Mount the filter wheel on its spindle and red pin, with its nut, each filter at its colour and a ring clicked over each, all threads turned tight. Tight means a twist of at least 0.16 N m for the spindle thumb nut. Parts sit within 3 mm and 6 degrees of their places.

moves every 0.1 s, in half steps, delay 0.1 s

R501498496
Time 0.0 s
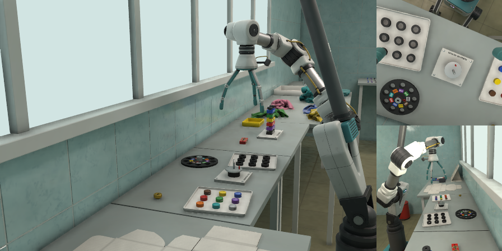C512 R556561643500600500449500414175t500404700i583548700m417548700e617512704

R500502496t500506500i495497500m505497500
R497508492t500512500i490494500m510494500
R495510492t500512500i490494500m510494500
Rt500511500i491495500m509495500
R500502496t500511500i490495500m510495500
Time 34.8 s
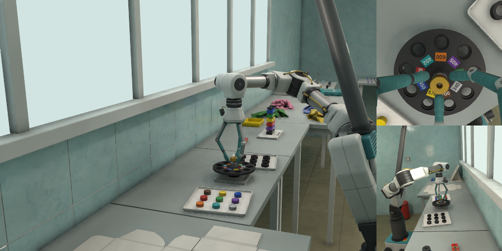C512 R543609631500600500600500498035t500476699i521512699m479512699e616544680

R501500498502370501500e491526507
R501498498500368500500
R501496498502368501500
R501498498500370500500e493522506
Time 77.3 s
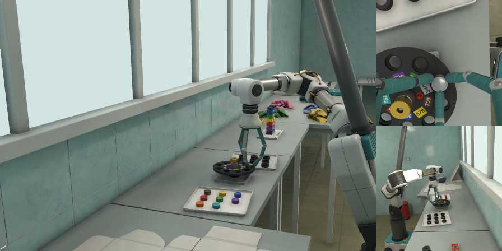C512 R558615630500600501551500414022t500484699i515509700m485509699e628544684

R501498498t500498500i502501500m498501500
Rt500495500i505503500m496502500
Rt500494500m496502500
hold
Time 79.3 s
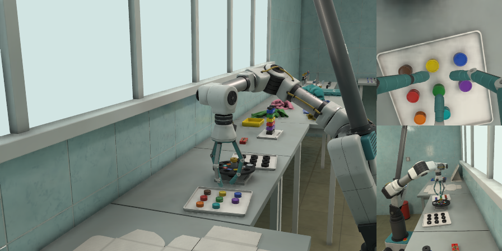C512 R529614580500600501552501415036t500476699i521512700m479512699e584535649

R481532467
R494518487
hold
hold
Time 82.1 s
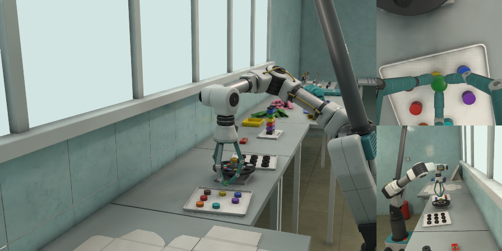C512 R531617586499600500552501415020t500484699i513509699m485508699e589536656

R551456610e593498575
R551458610
R553464613
R553468613501500498500
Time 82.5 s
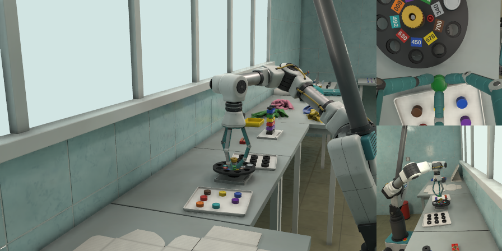C512 R541608607499600500552500415020t500484699i513509699m485508699e605535669

R554478615
R553488613
R548508602i480486491m521489492e581532545
R540526584
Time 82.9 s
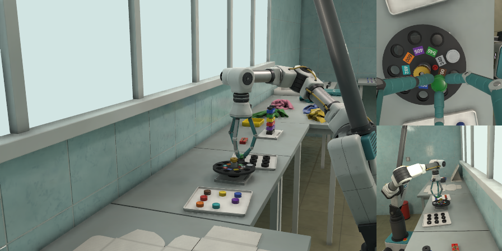C512 R550604628499600500552500415020t500484699i513509699m485508699e622539680

R526536553
R513534527
R504522506
hold
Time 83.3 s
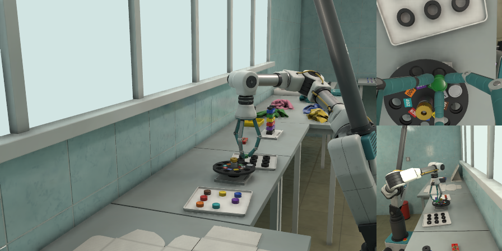C512 R555609640500600500552500415020t500484699i514508699m485509699e631544685

hold
hold
R501506496
R501512496
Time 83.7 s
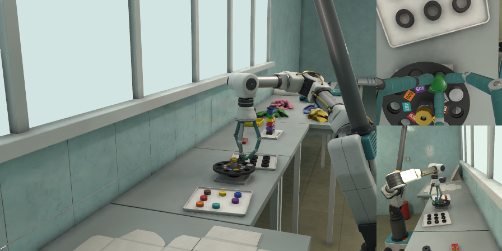C512 R555611640500600500552500415020t500484699i514508699m485509699e631545686

R501518496
R501518498
R501514498
R501510498t500511496i484490493m516491494
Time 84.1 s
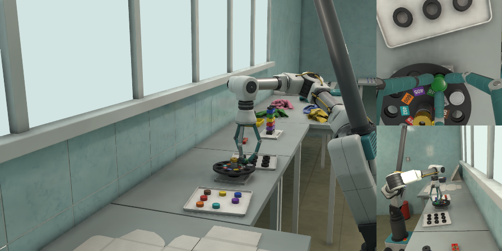C512 R555614640500600500552500415020t500484699i514508699m485509699e631546686

Rt500504499i494497498m505497498
R501502496t500499500i501500500m499500500
Rt500499500i501500500m499501500
Rt500498500i502500500m499501500
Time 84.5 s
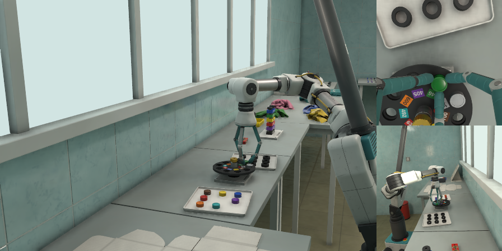C512 R555615640500600500552500415022t500483699i515509700m484509699e631547686

Rt500498500i502501500m498501500
R499498497t500495500i506503500m495502500
Rt500495500i505503500m496502500
hold
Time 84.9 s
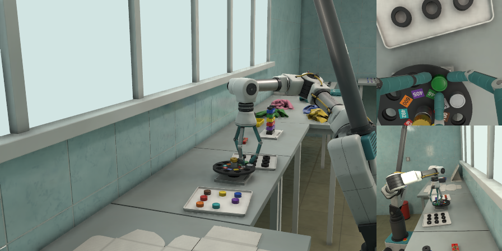C512 R555615640500600500552500415032t500478699i519511700m480511699e631547686

R501496496
R500482494
R499468485
R491450458t500499500
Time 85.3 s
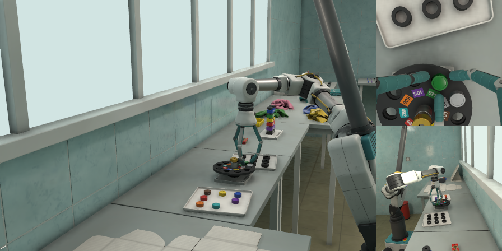C512 R555615640500600500552500415035t500476699i521512700m479512699e631547686

R483446427e456462470
R476456396e436458460
R472472380e425458451
R470490372e417468448
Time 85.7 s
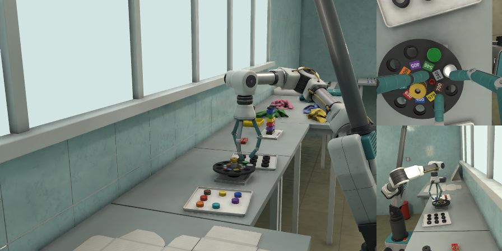C512 R552606627500600500552500415036t500475699i521512700m479512699e624540682

R468502372e415472443
R468510372500498500500
R471516371
R470522372
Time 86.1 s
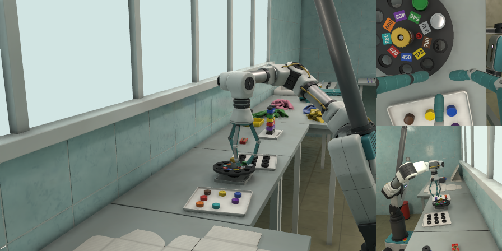C512 R547607606500600501552501415036t500475699i521512700m479512699e609534671

R471526375
R471530375
R473536378e424502425
R475540389e432504426
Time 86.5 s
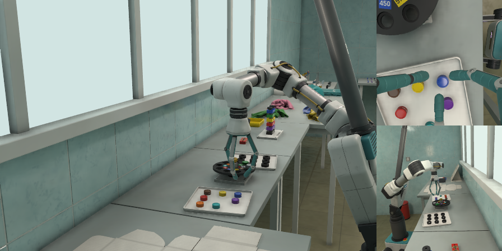C512 R542611587501600501553501415036t500475699i521512700m479512699e594532658

R479544406
R487540435
R494532461
R498518484
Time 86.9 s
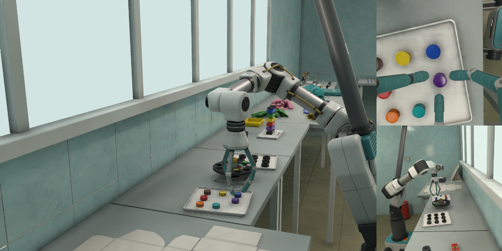C512 R538619569501600501553501415036t500475699i521512700m479512699e583533645

hold
hold
R501498498
hold
R501500498
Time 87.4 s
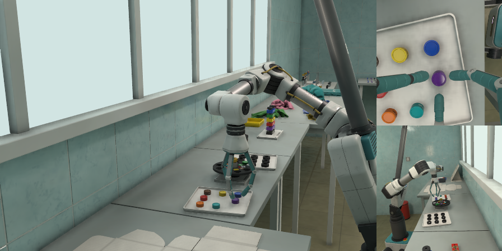C512 R538621568500600501553500415036t500475699i521512700m479512699e581534644

R501510498
R501518498
R501524498
R499522497t500502500i497499500m502499500
R501516498t500504500i495497500m504498500
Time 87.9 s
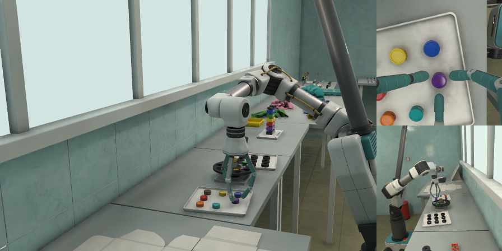C512 R538623568500600501553500415036t500475699i521512700m479512699e580535644

Rt500504500
R501502498t500504500i495497500m504498500
Rt500504500i495497500m504498500
Rt500504500i495497500m504498500
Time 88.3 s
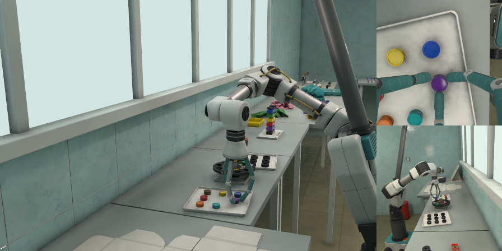C512 R538626568500600500553500415026t500480699i516509700m483510699e580536644

Rt500504500i499500499m499500500
Rt500503499i493497497m505497498
R501496498t500509497i485492494m514492495
R502484505t500514494i479487491m522488491
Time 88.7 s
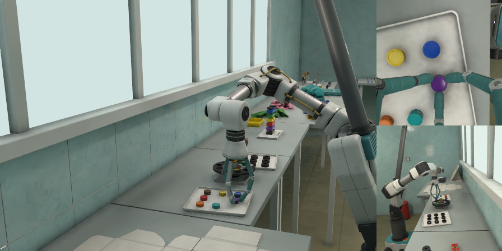C512 R537626568500600500553500415023t500483699i514509700m484509699e580536644

R504468517500498500500t500515494i479487491m522488491
R507450548500496500500t500514495
R511440577500490500500
R512438606500482500500
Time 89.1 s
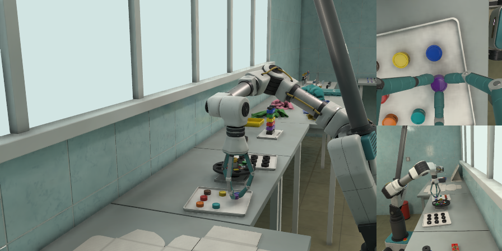C512 R538621571500600500554500416020t500484698i513508699m485508699e582535647

R514440617500472500500
R516446624500464500500
R515452626500460500500e576518579
R517458627501458498500e579518574
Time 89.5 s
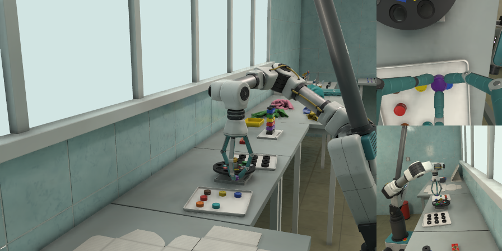C512 R540611591500600500565500424020t500484698i513508699m485508699e595535661

R516462629503458499500
R516468629503458499500
R516474631502458501500
R516482631502460501500i479488491m522489491
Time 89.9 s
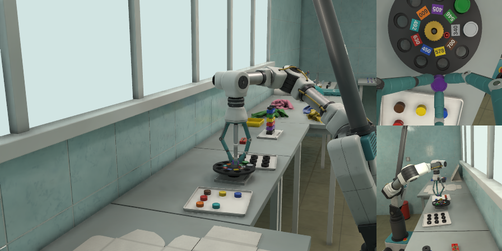C512 R543605614500600500582500443020t500484698i513508699m485508699e609539674

R516494631502464501500
R514514619503472499500e559538542
R513532599503482499500e549534534
R509540564503490499500
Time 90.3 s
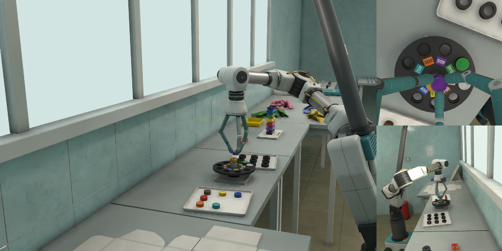C512 R545604637500600500592500462020t500484698i513508699m485509699e621545683

R505536532
R501524509
hold
hold
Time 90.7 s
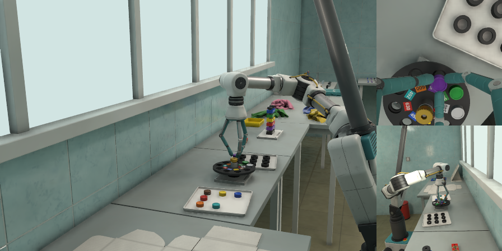C512 R547610645500600500594500466020t500484698i513508699m485509699e625549686

Rt500513496i478489491m522489491
hold
hold
R501504498
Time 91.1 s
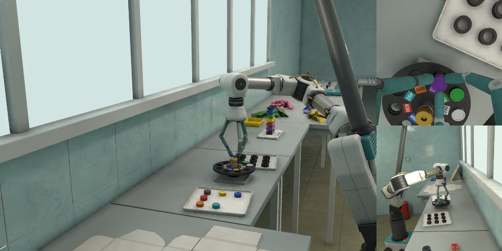C512 R547611646500600501594500466020t500484698i513508699m485509699e625549686

R503512499
R503518499
R501516498
R501512496
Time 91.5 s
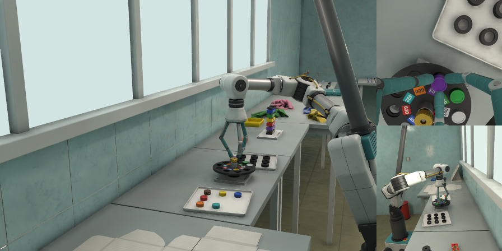C512 R547613646500600501594500466020t500484698i513508699m485509699e625550686

R501508496t500510497i483492494m517492494
R501506498t500503499i494497498m506497498
R501504498t500499500i501500500m499500500
Rt500499500i501500500m499501500
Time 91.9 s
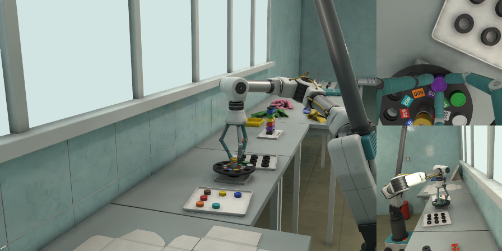C512 R547615646500600501594500466020t500484698i514508699m485509699e625551686

Rt500498500i501501500m499501500
Rt500498500i502501500m498501500
Rt500496500i503502500m497502500
Rt500497500i504503500
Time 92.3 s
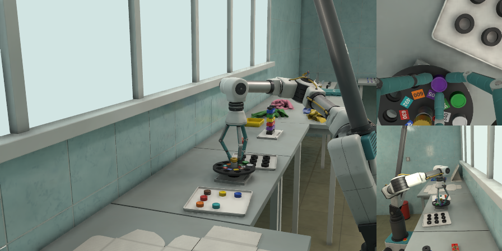C512 R547615646500600501594500466025t500481698i516509700m483510699e625551686

Rt500497501i504502500m498501500
R501494496t500498501
R500480494t500498501m499500500
R495460485
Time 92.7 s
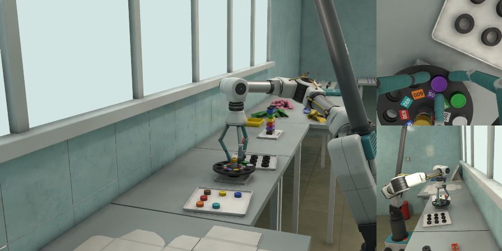C512 R547615646500600501594500466034t500477699i520512700m480512699e625551686

R483440461
R469430430
R456442399e428458455
R448460381500500500500e415460443
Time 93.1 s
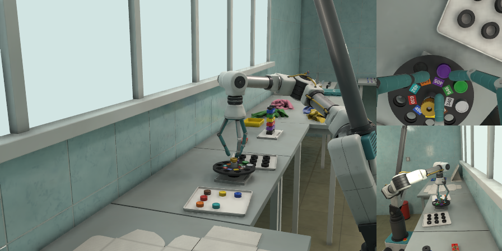C512 R544607641500600500594500466035t500476699i521512700m479512699e621547683

R442482372
R441494370
R443506370
R443514370
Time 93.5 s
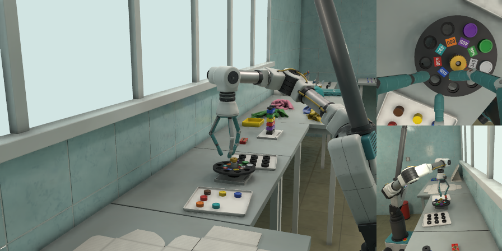C512 R535602620500600501594500466035t500476699i521512700m479512699e605540672

R444520373e412496423
R444524373
R444528373
R444532373
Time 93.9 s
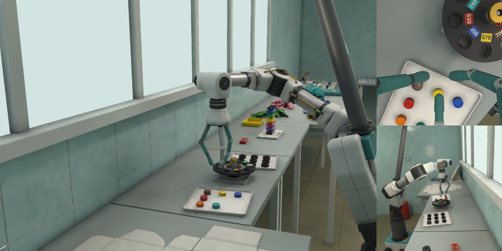C512 R525606598501600501594500466035t500476699i521512700m479512699e589539658

R444536375
R447540378
R450544386
R457546402
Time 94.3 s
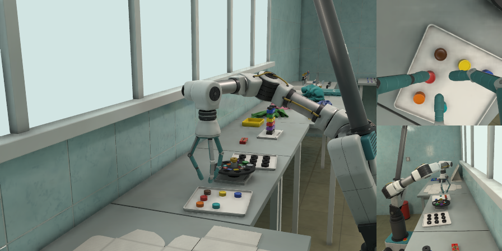C512 R516611580501600501594500466035t500476699i521512700m479512699e575541642

R470542428
R483534457
R493520480
hold
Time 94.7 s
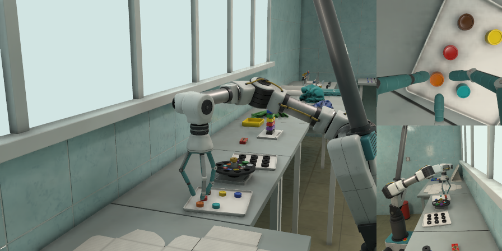C512 R508619563501600501594500466035t500476699i521512700m479512699e567546630

hold
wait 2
R501498498
R501500498
R501508498
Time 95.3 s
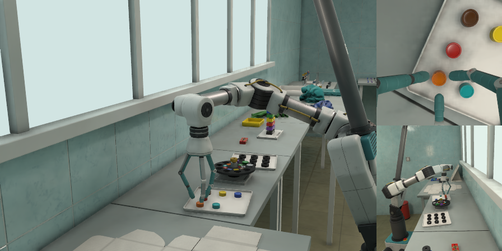C512 R508621563500600500594500466035t500476699i521512700m479512699e567546629

R501518498
R501524498
R501522498t500503500i497499500m502499500
R501516498t500505500i495497500m504498500
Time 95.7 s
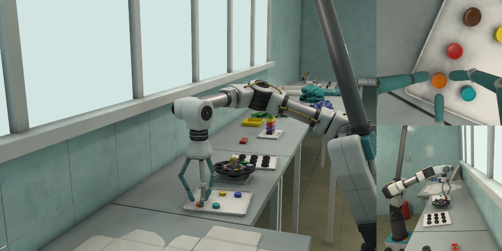C512 R508623563500600500594500466035t500476699i521512700m479512699e567548630

Rt500505500
Rt500505500i496497500m504498500
Rt500505500i495497500m504498500
Rt500505500m504498500
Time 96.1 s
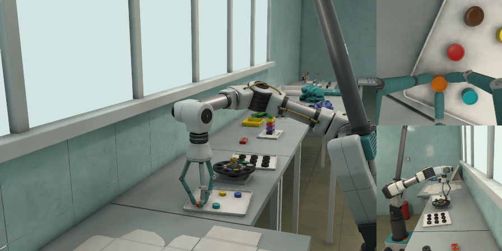C512 R508626563500600500594500466024t500482699i516509700m483510699e566549630

Rt500503499i495497498m504497499
Rt500509496i488493494m512493495
Rt500515494i480489491m519488492
Rt500516494i479488491m521488491
R504492501i480488492
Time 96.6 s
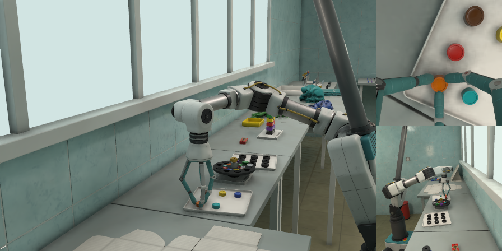C512 R508626563500600500594500466020t500484699i514508699m485509699e566549630

R505480508e508488507
R511464528500498500500
R521452557500496500500
R531448585500488500500
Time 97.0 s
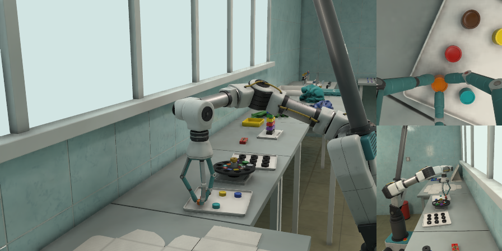C512 R508624564500600500594500466020t500485698i514508699m485509699e568547631

R538450605500480500500
R540456612500472500500
R540462617501468498500
R540466617501464498500
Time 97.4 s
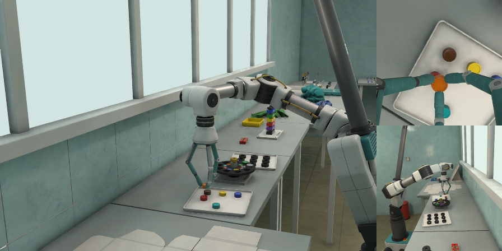C512 R514615581499600500597501475020t500485698i514508699m485509699e576543645

R542470617501462498500
R542472617500460500500
R542476617503460499500e570508574
R540480617503460499500e573512571
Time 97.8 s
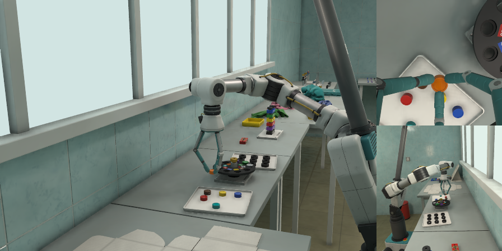C512 R521610601500600500600500497020t500485698i514508699m485509699e588544661

R542482617503462499500e571512564
R542486617500464500500e573522565
R542490619500466500500e576520560
R540498612501472498500t500514495m521489491e570526553
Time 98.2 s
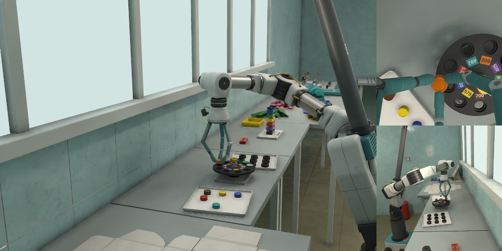C512 R528607622500600500598500521020t500485698i514508699m485509699e601546673

R537508604503480499500e562528546
R529516580e548528536
R519522550e534520524
R510518523
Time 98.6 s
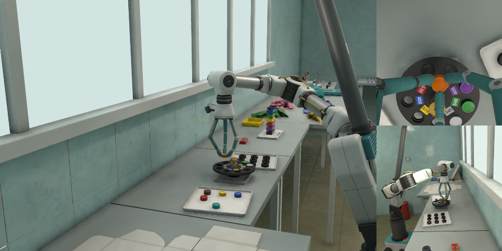C512 R535608641500600500594500534020t500485698i514508699m485509699e613550681

R504508506i479489492
R501502498
hold
hold
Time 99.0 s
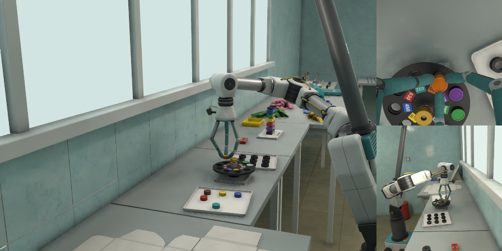C512 R536610645500600500594500534020t500485698i514508699m485509699e615551683

hold
R500504496
R500512496
R500518496
R501518496
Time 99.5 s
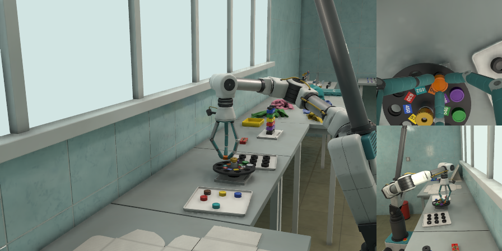C512 R536611644500600501594500534020t500485698i514508699m485509699e615552683

R501514498
R501508498t500510497i484492494m516491494
R501504498t500503499i494497498m505497498
R501502496t500499500i501500500m499500500
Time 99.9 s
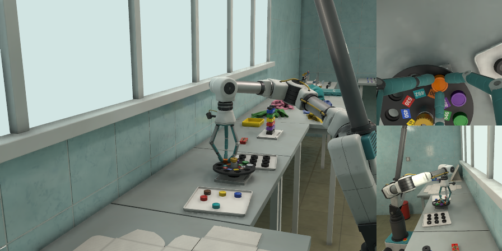C512 R536614644500600501594500534020t500485698i514508699m485509699e615553683

Rt500499500i501501500m499501500
Rt500499500i502501500m499501500
Rt500498500i502501500m499501500
R501498498t500495500i505502500m496502500
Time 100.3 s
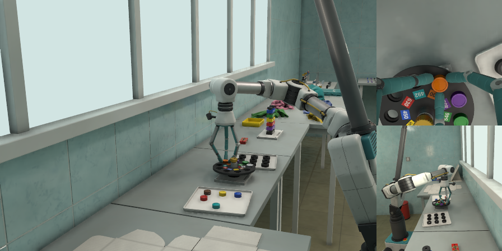C512 R536615644500600501594500534024t500483699i516509699m483510699e615553683

Rt500494500i504502500
Rt500496501i503502500
R501494496t500498501
R500482494
